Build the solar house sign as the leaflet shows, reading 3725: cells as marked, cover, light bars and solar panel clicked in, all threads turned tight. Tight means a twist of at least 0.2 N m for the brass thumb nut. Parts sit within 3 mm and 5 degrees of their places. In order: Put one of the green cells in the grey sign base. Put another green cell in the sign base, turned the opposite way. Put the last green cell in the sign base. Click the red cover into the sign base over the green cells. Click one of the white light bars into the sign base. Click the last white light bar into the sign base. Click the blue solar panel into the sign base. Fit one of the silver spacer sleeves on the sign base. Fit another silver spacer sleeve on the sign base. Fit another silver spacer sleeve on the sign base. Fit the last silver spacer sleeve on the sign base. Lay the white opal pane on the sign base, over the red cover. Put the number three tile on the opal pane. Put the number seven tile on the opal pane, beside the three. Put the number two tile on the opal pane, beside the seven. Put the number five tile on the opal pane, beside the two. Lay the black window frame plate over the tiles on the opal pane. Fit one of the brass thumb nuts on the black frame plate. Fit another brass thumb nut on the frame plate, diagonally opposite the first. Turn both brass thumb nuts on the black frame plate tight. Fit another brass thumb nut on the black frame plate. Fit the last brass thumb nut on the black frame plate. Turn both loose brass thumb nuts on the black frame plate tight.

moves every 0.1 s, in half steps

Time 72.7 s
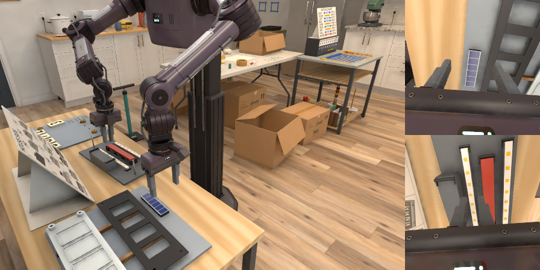C526 R400630503495600495571507570017e368533567 L470626415500600501428500431064e523511443

R434468617502522498500 L456538542498504500500
R433476619502522496504 L460538539500504500500
R433482621502522496500 L469538529500504500500
R433486619502522498500 L480538518
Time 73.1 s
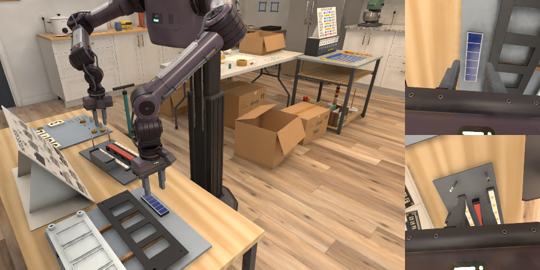C526 R385624529496600497582505557023e361526594 L461635422500600500425500433042e515517444

R434490617502520498500e498450612 L491532511500502502500
R433494619502520498500e509446607 L495522506
R436496617502522496500 L502510502
R436498617502522496500
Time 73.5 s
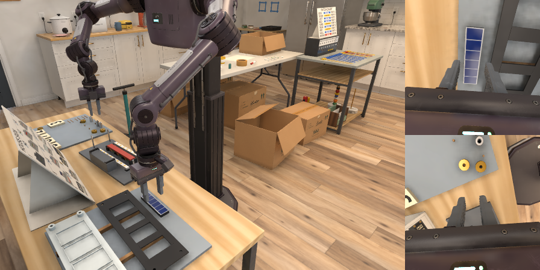C526 R371622554498600499590503543023e363515619 L459640424500600500425500434042e512521445

R434500617500522498500
R436504613500520498500
R445508600502518498500
R455510582500516498500
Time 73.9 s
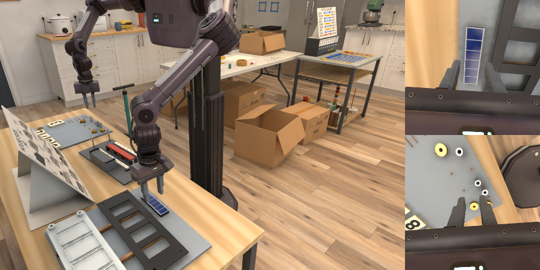C526 R357623579499600500596501528023e370505634 L460640424500600500425500434042e512521445

R469512558500510498500
R481512534500504500500
R493506515
R499500506
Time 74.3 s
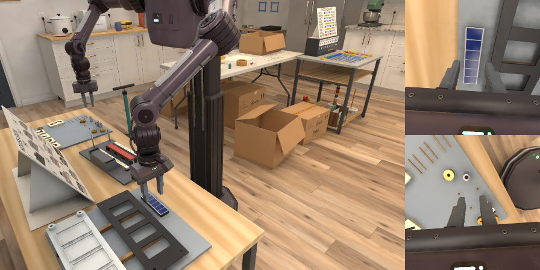C526 R352626587500600500597500524023e372503637 L459640424500600500425500434042e512521445

hold
hold
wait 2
R504498498
R504498496
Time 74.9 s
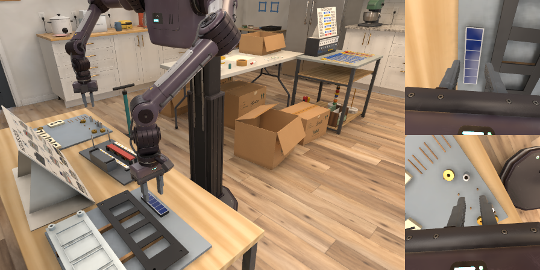C526 R352626587500600500597500524023e372503637 L459640424500600500425500434042e512521445

R504498496
hold
hold
L502518502
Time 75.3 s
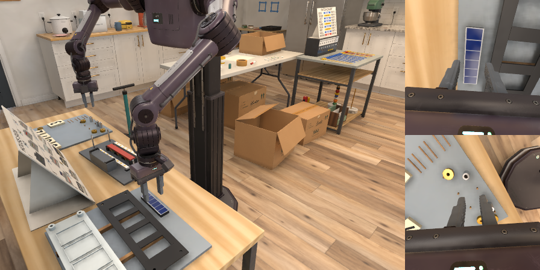C526 R352626587500600500597500524023e372503637 L459641424499600500425500434042e512521445

L502538502
L502542504
L502534502
L502520500
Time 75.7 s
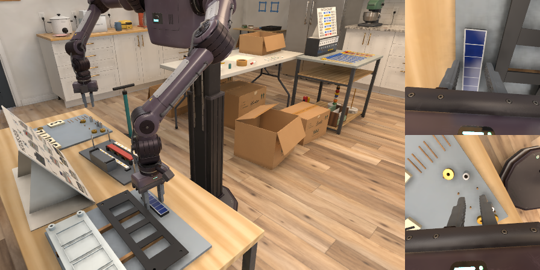C526 R352626587500600500597500524023e372503637 L459649424500600500425500434042e508526447

hold
hold
L504498500500500500460
L504498500500500500460
L502500500500500500460
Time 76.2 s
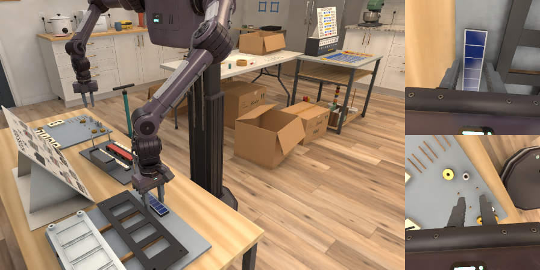C526 R352626587500600500597500524023e372503637 L459649424500600500425500434042e508527447

hold
hold
L502498502500500500468
hold
hold
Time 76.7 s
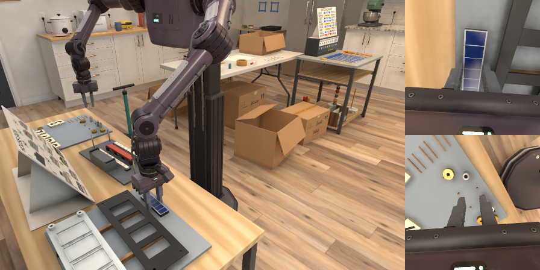C526 R352626587500600500597500524023e372503637 L459649424500600500425500434031e507527447

hold
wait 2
L502476502e505482494
L495450508e509466487
L471436532500496500500
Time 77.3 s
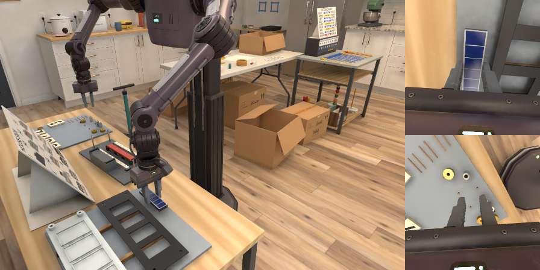C526 R352626587500600500597500524023e372503637 L458643425500600500425500434031e509523446

L442436561
L423446580500496500500
L410460593500494500500
L405472598e422504515
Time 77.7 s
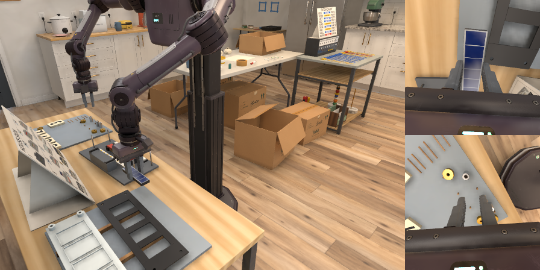C526 R352626587500600500597500524023e372503637 L440632444500600500428500431031e504520446

L403480600500496498500
L403486598500494500500
L405492598
L405496598500496500500
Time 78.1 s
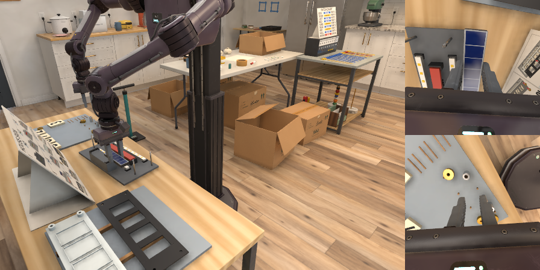C526 R352626587500600500597500524023e372503637 L418630465500600500430500429031e484523453

L409500596500494500500
L418504587e414514571
L431510572500496502500e426510570
L454512548
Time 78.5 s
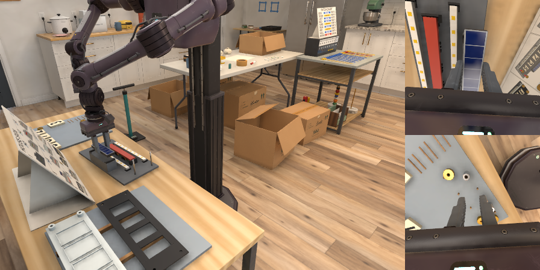C526 R352626587500600500597500524023e372503637 L401632483500600500433500426031e466527468

L473512530
L489508513
hold
hold
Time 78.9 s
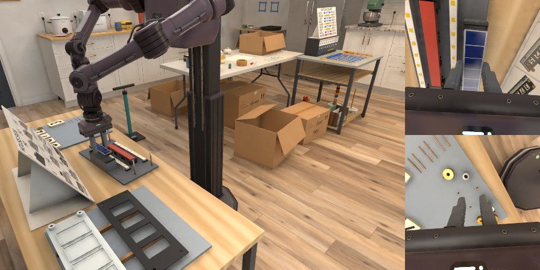C526 R352626587500600500597500524023e372503637 L398633486500600500433500426031e462528473

hold
hold
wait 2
L506498499
hold
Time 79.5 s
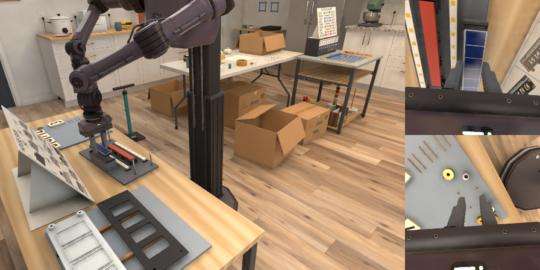C526 R352626587500600500597500524023e372503637 L398633486500600500433500426031e462528472

hold
hold
L502512500
L504526500
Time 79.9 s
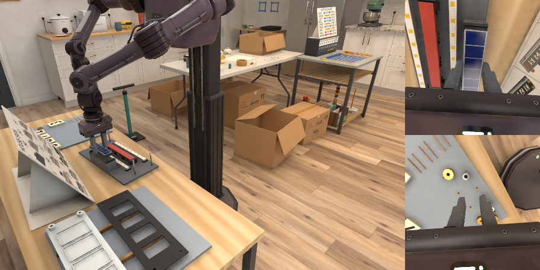C526 R352626587500600500597500524023e372503637 L398634486500600500433500426031e462529473

L504528500
L504522500
L504510500
hold
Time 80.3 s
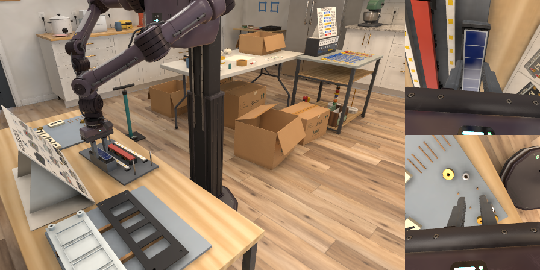C526 R352626587500600500597500524023e372503637 L398639486500600500433500426031e462531475

hold
L504510500
L504516500
L504522500
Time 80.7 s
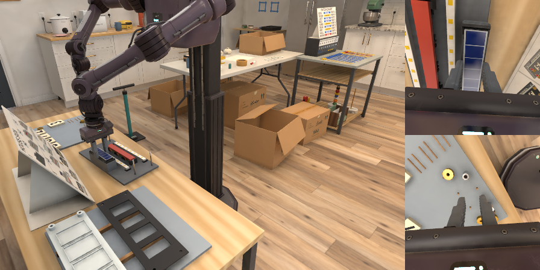C526 R352626587500600500597500524023e372503637 L398639486500600500433500426031e461532476

L504526500
L504526500
hold
L504516500
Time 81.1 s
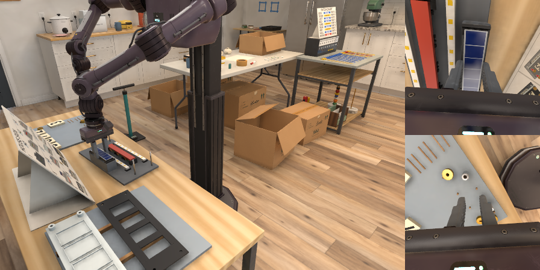C526 R352626587500600500597500524023e371504636 L398639486500600500433500426031e461532477

L504508500
L504500500
L504494500
L504492500
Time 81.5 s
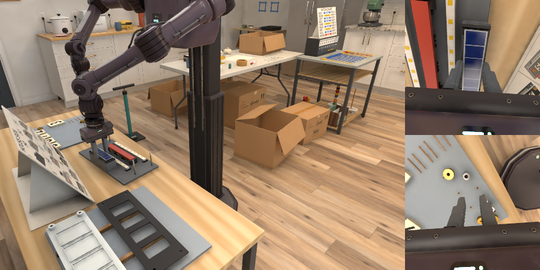C526 R352626587500600500597500524023e372504637 L398639486500600500433500426031e462532475

hold
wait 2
L502492500500500500510
L502492500500500500508
hold
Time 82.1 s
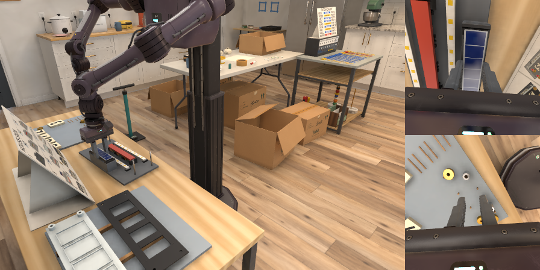C526 R352626587500600500597500524023e372503637 L398639486500600500433500426031e462532475

hold
hold
hold
hold
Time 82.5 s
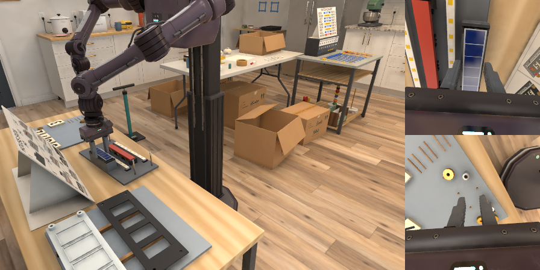C526 R352626587500600500597500524023e372503637 L398638486500600500433500426039e462531475

hold
hold
hold
R511510493 L510480497500498500500
R521522484500498500503 L519460492500496500500
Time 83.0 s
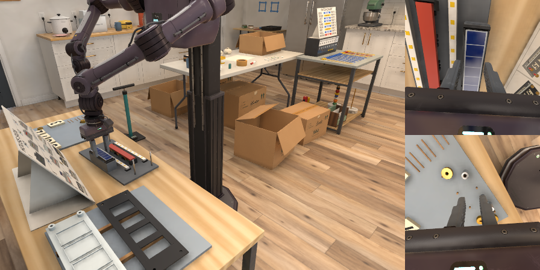C526 R353628586500600499597500524023e371504636 L399636485500600500433500425039e463531474

R541524469502496500500 L545456470500490500500
R554522457502494500500 L577460450500484500497
R556522453500494502500 L596466434500480500500e585478421
R552520458500496502500 L607474429500478500500e594478430
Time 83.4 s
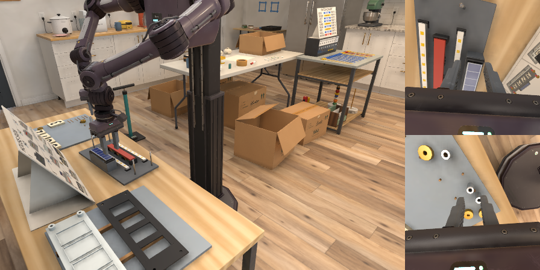C526 R364633577500600500596500528026e368510631 L416627473499600499443499418037e477526458

R534520475500498500500 L609480429500478500500e599482442
R519520488498498500500 L609484429502478498496e602484455
R508512497 L607486429502478498500e603482465
L609488429500478500500e605480473
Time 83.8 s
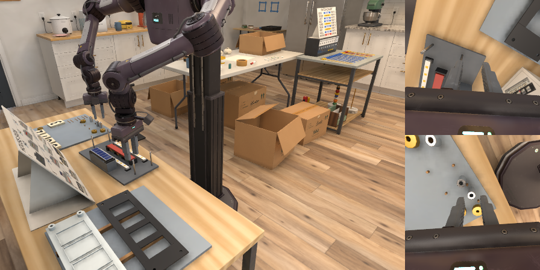C526 R367637574500600500596500529026e367513627 L439624457500600500458500409032e501522446

R502498500 L609490427500478500500e600480483
L611492425500476500497e601476491
L609494427500476500500
L609496429500478500500
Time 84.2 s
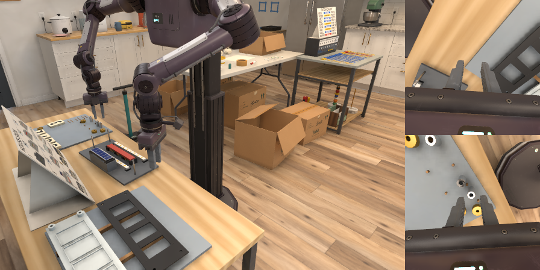C526 R367637574500600500596500529026e367513628 L463623441500600500475500403029e525516444

L609496429500478500500
L611496427500478500497
L609496425500478500500
L609498427500478500500
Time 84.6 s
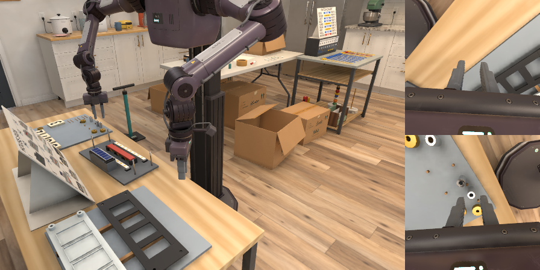C526 R367637574500600500596500529026e367513628 L486622424500600500492500400026e543512448

L609500427500478500500e543482516
L609500429500478500500
L607500429500478500500
L609502429500476498500
